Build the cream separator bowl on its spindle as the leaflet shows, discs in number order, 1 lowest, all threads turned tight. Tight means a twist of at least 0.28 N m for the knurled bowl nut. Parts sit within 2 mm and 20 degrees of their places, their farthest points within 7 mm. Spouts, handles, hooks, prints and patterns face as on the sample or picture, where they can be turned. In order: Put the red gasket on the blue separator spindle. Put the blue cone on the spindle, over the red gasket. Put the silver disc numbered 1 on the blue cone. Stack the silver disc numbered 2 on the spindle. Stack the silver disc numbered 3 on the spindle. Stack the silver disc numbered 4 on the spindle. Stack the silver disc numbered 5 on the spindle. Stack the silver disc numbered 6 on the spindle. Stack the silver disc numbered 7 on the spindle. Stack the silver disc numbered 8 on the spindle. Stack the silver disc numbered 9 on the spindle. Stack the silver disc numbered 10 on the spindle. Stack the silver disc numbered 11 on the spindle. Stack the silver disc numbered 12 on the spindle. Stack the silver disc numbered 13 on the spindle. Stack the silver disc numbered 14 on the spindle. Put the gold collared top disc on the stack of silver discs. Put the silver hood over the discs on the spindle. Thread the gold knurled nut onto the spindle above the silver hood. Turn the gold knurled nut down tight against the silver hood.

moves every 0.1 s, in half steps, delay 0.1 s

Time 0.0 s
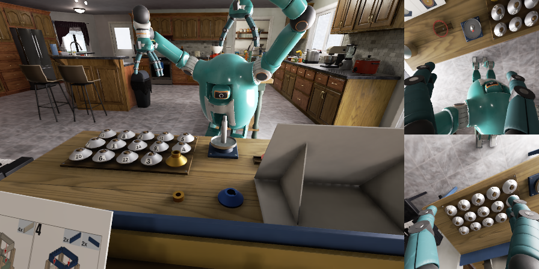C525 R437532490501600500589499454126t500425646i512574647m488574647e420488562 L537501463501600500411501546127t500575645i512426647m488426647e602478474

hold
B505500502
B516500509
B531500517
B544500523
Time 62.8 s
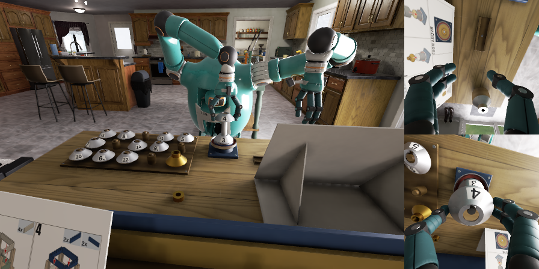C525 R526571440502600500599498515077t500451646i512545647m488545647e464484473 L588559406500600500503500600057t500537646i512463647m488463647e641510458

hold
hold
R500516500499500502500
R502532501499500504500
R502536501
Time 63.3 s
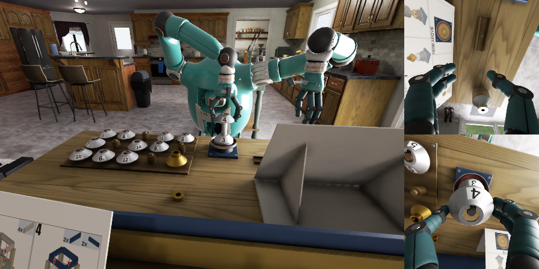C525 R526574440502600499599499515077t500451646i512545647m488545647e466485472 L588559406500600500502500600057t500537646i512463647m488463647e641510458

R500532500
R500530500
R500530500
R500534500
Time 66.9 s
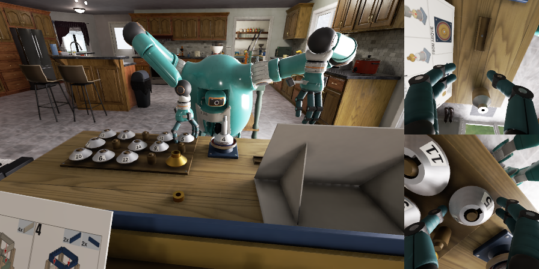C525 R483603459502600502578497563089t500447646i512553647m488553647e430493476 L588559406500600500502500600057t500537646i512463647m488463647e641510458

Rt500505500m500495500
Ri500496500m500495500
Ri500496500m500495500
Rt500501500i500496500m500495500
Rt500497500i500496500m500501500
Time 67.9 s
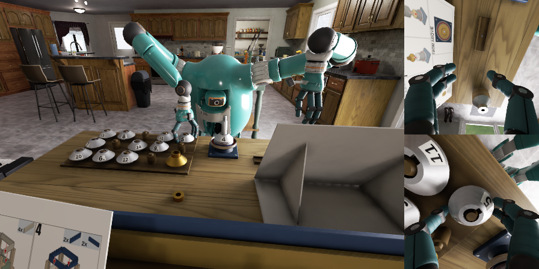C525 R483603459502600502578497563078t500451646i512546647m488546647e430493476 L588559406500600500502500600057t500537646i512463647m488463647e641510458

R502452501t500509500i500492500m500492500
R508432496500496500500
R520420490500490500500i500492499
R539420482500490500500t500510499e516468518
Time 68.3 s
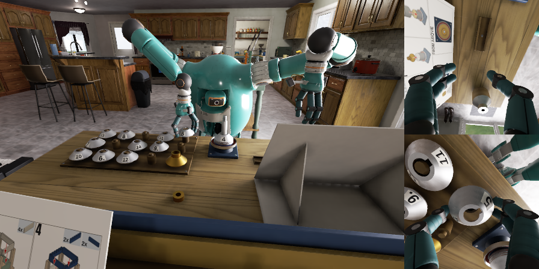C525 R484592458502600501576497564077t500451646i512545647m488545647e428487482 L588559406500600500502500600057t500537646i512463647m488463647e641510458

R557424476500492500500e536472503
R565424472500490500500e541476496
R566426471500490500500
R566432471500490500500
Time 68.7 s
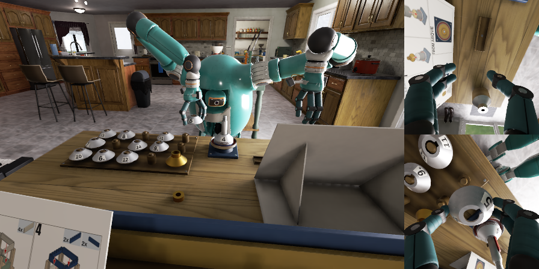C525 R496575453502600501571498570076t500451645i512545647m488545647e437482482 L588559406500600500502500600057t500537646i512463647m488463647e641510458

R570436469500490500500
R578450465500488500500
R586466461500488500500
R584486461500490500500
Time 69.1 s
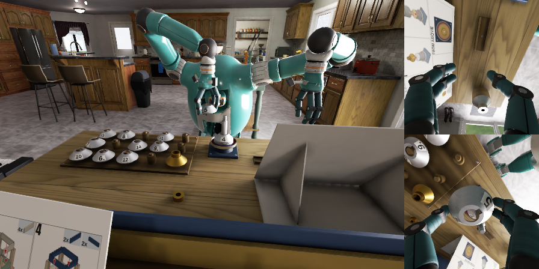C525 R513562446502600502565498576076t500451645i512545647m488545647e451481477 L588559406500600500502500600057t500537646i512463647m488463647e641510458

R576502465498492499500
R547524479498494499500
R520540490
R504546495
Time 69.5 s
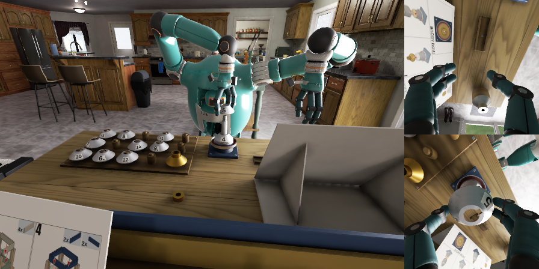C525 R526564440502600502561497579076t500451645i512545647m488545647e461486472 L588559406500600500502500600057t500537646i512463647m488463647e641510458

R498542499e506510492
R499526502
R502508501
hold
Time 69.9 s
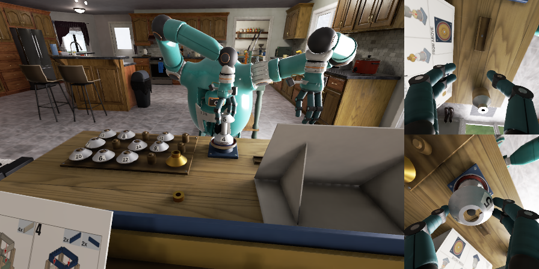C525 R526572440502600502561497579076t500451645i512545647m488545647e462487470 L588559406500600500502500600057t500537646i512463647m488463647e641510458

hold
R497518500497498500500
R497534500
R500536500499498502500
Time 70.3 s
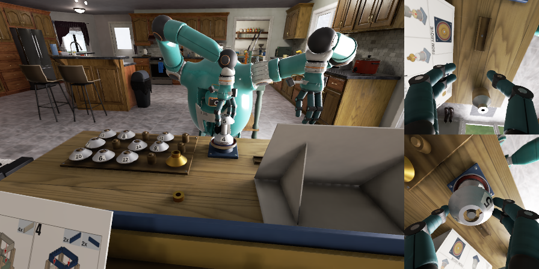C525 R526575440502600501560498580076t500451645i512545647m488545647e462488470 L588559406500600500502500600057t500537646i512463647m488463647e641510458

R500532500
R499530502
R500528500
R500532500
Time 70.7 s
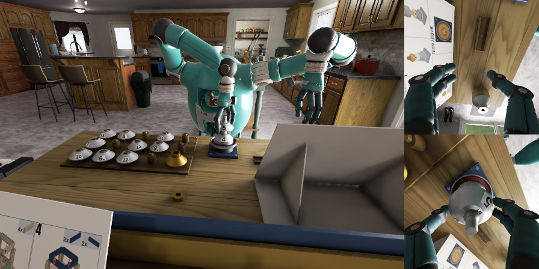C525 R526582440501600500560499580076t500451645i512545647m488545647e464491468 L588559406500600500502500600057t500537646i512463647m488463647e641510458

R500538500t500507500i500494500m500495499
R500534500t500502500i500498500m500498500
R500526500t500499500i500501500m500501500
R500514500t500498500i500502500m500502500
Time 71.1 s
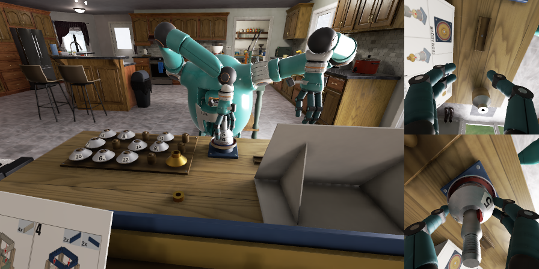C525 R526589440501600500560499580078t500450645i512546647m488545647e465495466 L588559406500600500502500600057t500537646i512463647m488463647e641510458

Rt500497500i500503500m500503500
Rt500496500i500504500m500504500
R500500500t500497500i500504500m500504500
Rt500499500m500503500
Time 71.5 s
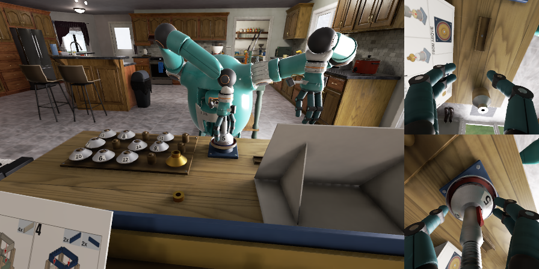C525 R526590440501600500560499580087t500446645i512550647m488550647e465495466 L588559406500600500502500600057t500537646i512463647m488463647e641510458

R496498502t500499500i500503500m500504500
R484482510i500503500m500504500
R470464522i500503500
R456454534
R440454537
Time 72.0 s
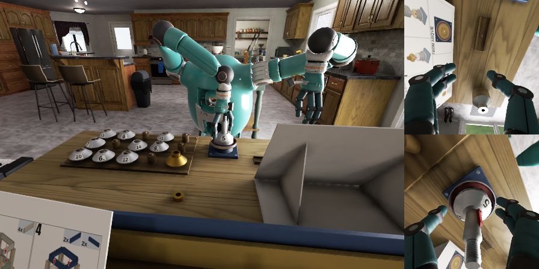C525 R522585443501600500560499580090t500446645i512553647m488553647e458489470 L588559406500600500502500600057t500537646i512463647m488463647e641510458

R421470522500502500500
R406488500501504498500
R398502484503506500500
R397508475502508501500
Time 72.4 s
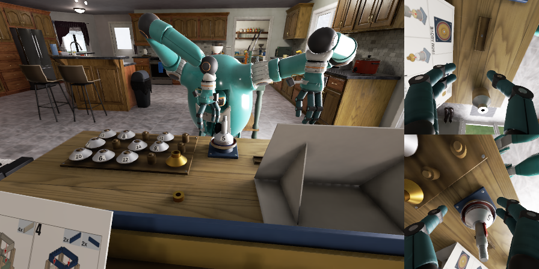C525 R503579446502600500561499579091t500446645i512554647m488554647e440486476 L588559406500600500502500600057t500537646i512463647m488463647e641510458

R398510471502506501500e433512524
R398510471502506501500
R400508472500506500500
R400508472500506500500
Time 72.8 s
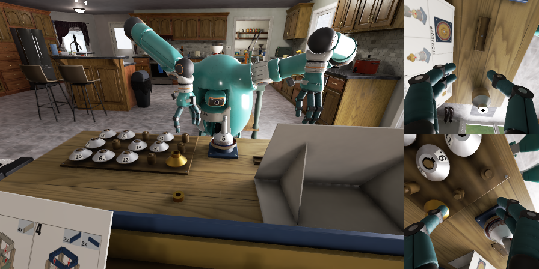C525 R481581440502600501565498576091t500446645i512554647m488554647e425490482 L588559406500600500502500600057t500537646i512463647m488463647e641510458

R398510471500506500500
R400510472499506502500
R400510472500506503500
R398508471502506501500
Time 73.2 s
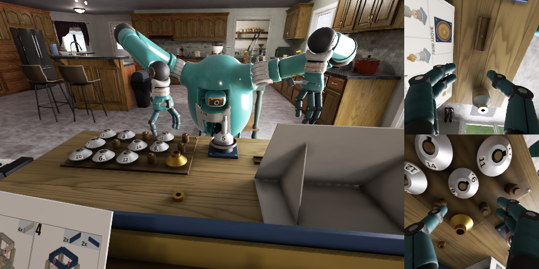C525 R459583433502600500569498573091t500446645i512554647m488554647e414495488 L588559406500600500502500600057t500537646i512463647m488463647e641510458

R400508472500506500500e470518519
R400510472500506500500
R401508471499506502500
R400510472500506500500
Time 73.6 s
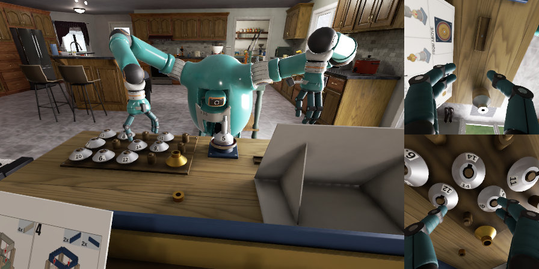C525 R436585427503600501572498570091t500446645i512554647m488554647e407500491 L588559406500600500502500600057t500537646i512463647m488463647e641510458

R400508472500506500500
R400510472499506502500
R405518472500506503500
R414530473502506501500
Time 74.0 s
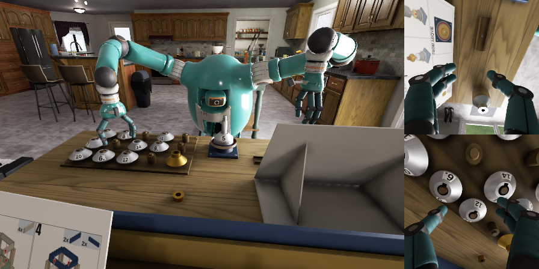C525 R414588421503600500575498566091t500446645i512554647m488554647e404507491 L588559406500600500502500600057t500537646i512463647m488463647e641510458

R441550482500506500500
R466562491499506502500
R488556496e504522485
R498544499
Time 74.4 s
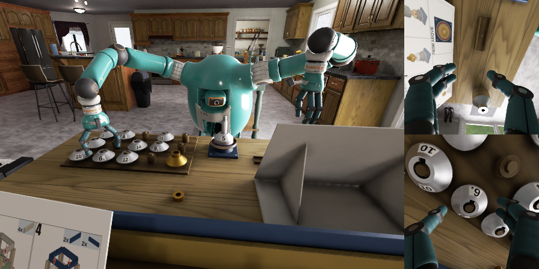C525 R403599417503600501578497563091t500446645i512554647m488554647e404515487 L588559406500600500502500600057t500537646i512463647m488463647e641510458

R500524500
hold
hold
hold
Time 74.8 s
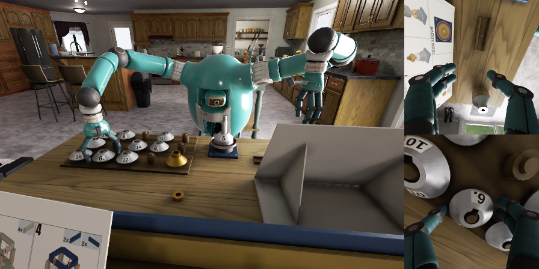C525 R403603417502600501578498563091t500446645i512554647m488554647e404516486 L588559406500600500502500600057t500537646i512463647m488463647e641510458

hold
R504502495
R506504492t500506500i500496500m500496500
Rt500507500i500495500
R501500498t500505500i500495500m500496500
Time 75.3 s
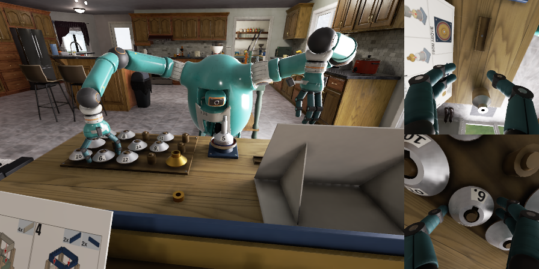C525 R404604416502600501578498563084t500450645i512551647m488551647e405517485 L588559406500600500502500600057t500537646i512463647m488463647e641510458

Ri500495500m500495500
Ri500495500
Rt500501500i500495500m500495500
Rt500497500i500499500m500495500
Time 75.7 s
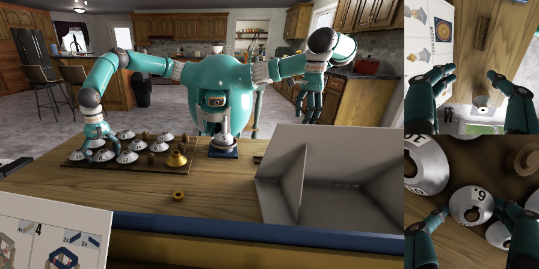C525 R404604416502600501578498563079t500451645i512547647m488547647e405517485 L588559406500600500502500600057t500537646i512463647m488463647e641510458

Rt500500501m500499500
Rt500505500i500497500m500499500
Rt500510500i500494500m500497500
R500496500t500510500i500493500m500495500
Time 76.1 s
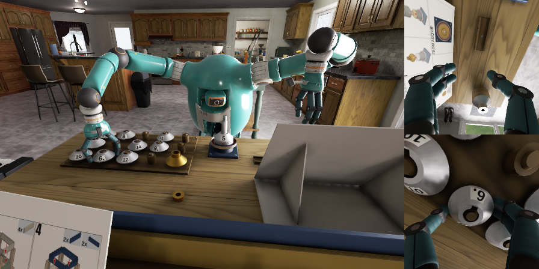C525 R404604416502600501578498563078t500451646i512546647m488546647e405517485 L588559406500600500502500600057t500537646i512463647m488463647e641510458

R500472500m500494500
R504448501498502499500t500509500i500491500m500492500
R520432503498506499500
R542432508500508500500
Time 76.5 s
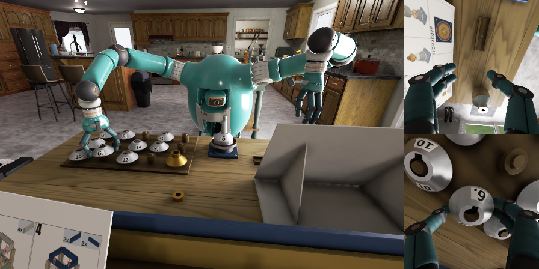C525 R405594417503600500579498561077t500452646i512545647m488546647e405512488 L588559406500600500502500600057t500537646i512463647m488463647e641510458

R571446513500508500500
R595462518501508498500
R604470520501508498500e520458503
R606472520500508500500
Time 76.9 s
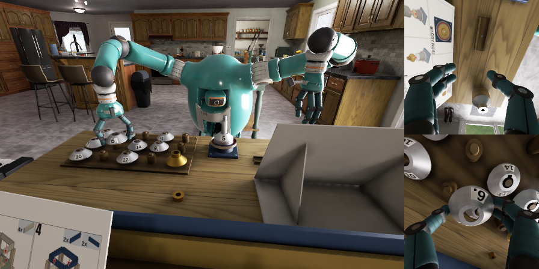C525 R424584420503600500583498556077t500452646i512545647m488546647e407502490 L588559406500600500503500600057t500537646i512463647m488463647e641510458

R606470520500508500500
R605468519500508500500
R605472519501508498500
R605472519501508498500
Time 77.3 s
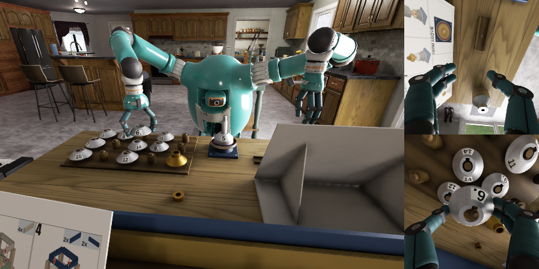C525 R447578425502600500586498551077t500452646i512545647m488546647e414495488 L588559406500600500502500600057t500537646i512463647m488463647e641510458

R605470519501508498500e548464484
R605470519500508500500
R604470520500508500500
R605470519498508499500
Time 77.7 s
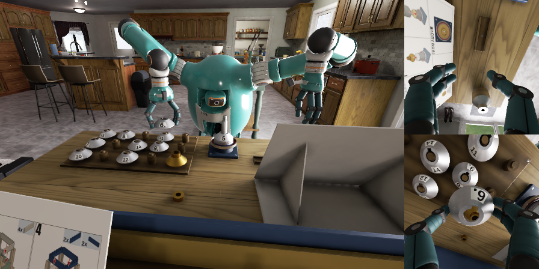C525 R470571429502600500589498546077t500452646i512545647m488546647e425487485 L588559406500600500502500600057t500537646i512463647m488463647e641511458

R605470519500508497500
R605470519501508498500
R605470519500508500500
R606472520500508500500
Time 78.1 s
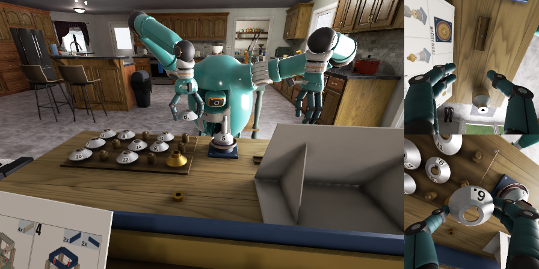C525 R494565434502600500592498540077t500452646i512545647m488546647e440481481 L588559406500600500502500600057t500537646i512463647m488463647e641511458

R606478520500508500500
R606484520498508499500e569498480
R605492519500508497500
R594500516500508497500
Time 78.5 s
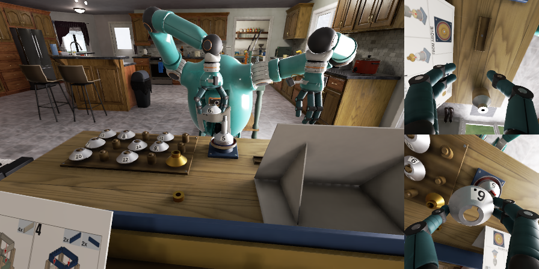C525 R517561438502600500594498534077t500452646i512545647m488546647e456480477 L588559406500600500502500600057t500537646i512463647m488463647e641510458

R565520511500506500500
R533538506
R509548502
R500546500
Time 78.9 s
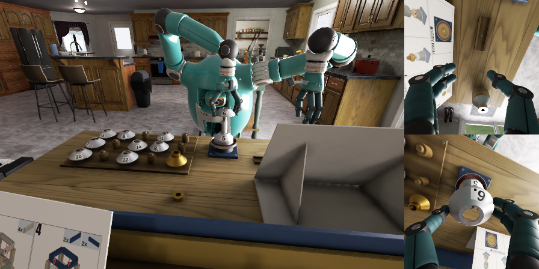C525 R527568440502600500595498532077t500452646i512545647m488546647e464482474 L588559406500600500502500600057t500537646i512463647m488463647e641510458

R500528500
R500510500
R500500500498500499500
hold
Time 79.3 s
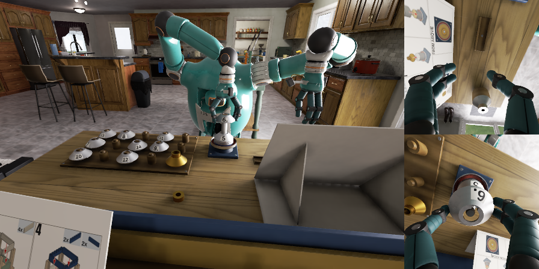C525 R527572440503600500595498532077t500452646i512545647m488546647e465484473 L588559406500600500502500600057t500537646i512463647m488463647e641510458

hold
R498516499500500503500
R498532499501498506500
R500536500
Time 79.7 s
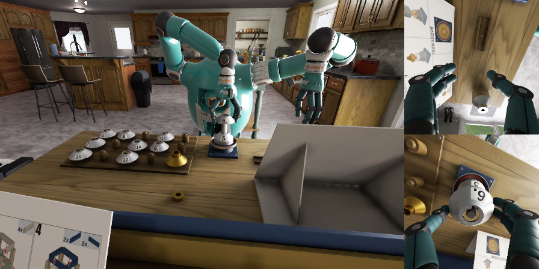C525 R526575440501600500595499532077t500452646i512545647m488546647e466485472 L588559406500600500502500600057t500537646i512463647m488463647e641510458

R500532500499500502500
R498530499
R500530500
R500534500
